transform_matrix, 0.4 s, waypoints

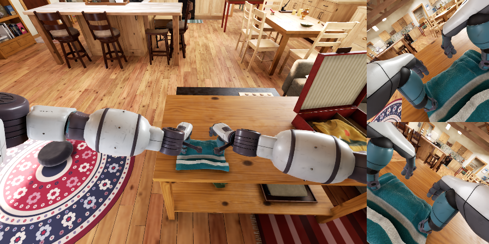R 672 -162 827, 19 5 -98, 96 18 19, 82, tips 21 7 153, 30 109 155, 6 109 155. L 678 -15 828, 19 -5 -98, -96 20 -19, 83, tips 21 -7 153, 30 -110 154, 6 -110 154. Base. Head 0 45. Camera 195 0 1449, 71 0 -71, 0 -100 0
right matrix: -0.189 0.964 0.185 0.672 0.982 0.182 0.055 -0.162 0.019 0.192 -0.981 0.827; gripper: 0.082; thumb: 0.021 0.007 0.153; index: 0.030 0.109 0.155; middle: 0.006 0.109 0.155
left matrix: -0.206 -0.960 0.188 0.678 -0.979 0.199 -0.054 -0.015 0.014 -0.195 -0.981 0.828; gripper: 0.083; thumb: 0.021 -0.007 0.153; index: 0.030 -0.110 0.154; middle: 0.006 -0.110 0.154
base: 0.000 0.000 0.000
head: -0.002 0.785

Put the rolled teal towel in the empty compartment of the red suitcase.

right matrix: -0.182 0.983 0.002 0.669 0.982 0.182 0.056 -0.163 0.055 0.012 -0.998 0.803; gripper: 0.090; thumb: 0.021 0.003 0.153; index: 0.030 0.113 0.155; middle: 0.006 0.113 0.155
left matrix: -0.200 -0.980 0.002 0.676 -0.978 0.200 -0.054 -0.015 0.052 -0.013 -0.999 0.804; gripper: 0.090; thumb: 0.021 -0.003 0.153; index: 0.030 -0.114 0.154; middle: 0.006 -0.114 0.154
